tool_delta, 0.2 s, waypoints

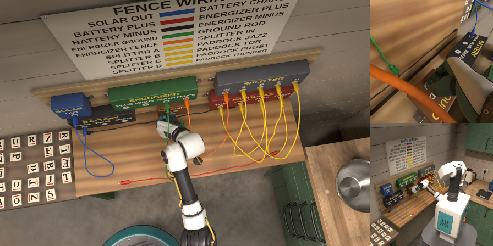R -50 1189 357, 11 54 83, -92 38 -12, 0, tips 15 44 124, 17 55 126, 7 43 69, -10 41 61, -22 40 55. Base. Camera 1293, 0 96 27, 100 0 0

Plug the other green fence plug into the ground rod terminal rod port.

R516506493500500500505t500484500i499512500m500500504r500500502l501499503 B500500500
